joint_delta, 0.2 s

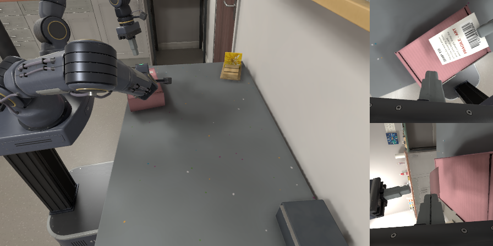R joints 29 60 36 113 48 29 -53, 403 46 150, -2 95 -30, 0 -30 -95, 0. L joints 38 19 47 123 -36 44 -1, 379 184 187, 11 -18 -98, -55 -83 8, 0. Torso joints 576. Base. Camera 431 -831 629, 12 74 -66, 98 -18 -3

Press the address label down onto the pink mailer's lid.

R447516489478483512524499 L501500500500501500499501 B500500500
